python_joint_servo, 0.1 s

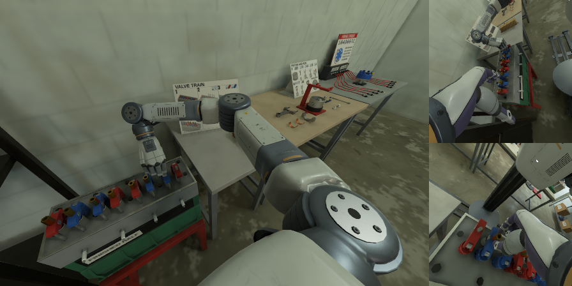R joints 92 26 -95 75 125 -105 -118, 504 -125 121, -1 1 -100, -98 18 1, 9, tips 15 29 124, 15 63 125, 6 43 74, -10 40 66, -21 39 59. L joints 65 64 -20 112 113 -102 -17, 410 285 320, 1 0 -100, -34 94 0, 96, tips 15 12 123, 21 -106 124, 4 -106 125, -13 -107 122, -28 -104 102. Torso joints 629. Base. Head -40 40. Camera 115 -54 550, 59 -49 -64, -64 -77 0
right.servo_j([1.597, 0.459, -1.657, 1.306, 2.187, -1.830, -2.064])
right.gripper.move(0.009)
right.move_thumb(0.015, 0.029, 0.124)
right.move_index(0.015, 0.063, 0.125)
right.move_middle(0.006, 0.043, 0.074)
right.move_ring(-0.010, 0.040, 0.066)
right.move_little(-0.021, 0.039, 0.059)
left.servo_j([1.129, 1.113, -0.357, 1.958, 1.969, -1.779, -0.303])
left.gripper.move(0.096)
left.move_thumb(0.015, 0.012, 0.123)
left.move_index(0.021, -0.106, 0.124)
left.move_middle(0.004, -0.106, 0.125)
left.move_ring(-0.013, -0.107, 0.122)
left.move_little(-0.028, -0.104, 0.102)
torso.move(0.629)
base.move(0.000, 0.000, 0.000)
head.move(-0.695, 0.701)

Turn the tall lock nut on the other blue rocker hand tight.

right.servo_j([1.612, 0.424, -1.679, 1.296, 2.157, -1.881, -2.174])
right.gripper.move(0.007)
right.move_thumb(0.015, 0.028, 0.124)
right.move_index(0.015, 0.059, 0.125)
left.servo_j([1.129, 1.114, -0.357, 1.959, 1.970, -1.779, -0.302])
